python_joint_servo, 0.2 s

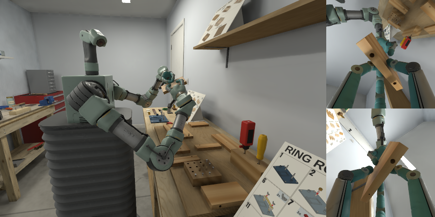R joints 45 16 -30 110 -84 51 100, 467 72 382, 1 96 28, -45 -24 86, 40, tips 0 -28 146, 24 14 146, -24 14 146. L joints 58 36 -12 107 -96 101 95, 460 125 400, 3 -96 -26, 49 24 -84, 9, tips 0 23 146, 5 -5 143, -5 -4 146. Torso joints 405. Base. Camera 229 -854 462, 17 96 -22, 98 -18 -1
right.servo_j([0.780, 0.282, -0.521, 1.911, -1.475, 0.885, 1.743])
right.gripper.move(0.040)
right.move_thumb(0.000, -0.028, 0.146)
right.move_index(0.024, 0.014, 0.146)
right.move_middle(-0.024, 0.014, 0.146)
left.servo_j([1.004, 0.635, -0.214, 1.860, -1.677, 1.755, 1.663])
left.gripper.move(0.009)
left.move_thumb(0.000, 0.023, 0.146)
left.move_index(0.005, -0.005, 0.143)
left.move_middle(-0.005, -0.004, 0.146)
torso.move(0.405)
base.move(0.000, 0.000, 0.000)

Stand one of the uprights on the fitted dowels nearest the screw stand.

right.servo_j([0.779, 0.282, -0.521, 1.913, -1.475, 0.886, 1.744])
right.gripper.move(0.030)
right.move_thumb(0.000, -0.023, 0.146)
right.move_index(0.020, 0.012, 0.146)
right.move_middle(-0.020, 0.012, 0.146)
left.gripper.move(0.010)
left.move_thumb(0.001, -0.002, 0.132)
left.move_index(-0.015, 0.008, 0.127)
left.move_middle(0.013, 0.016, 0.130)
base.move(0.000, 0.000, 0.001)
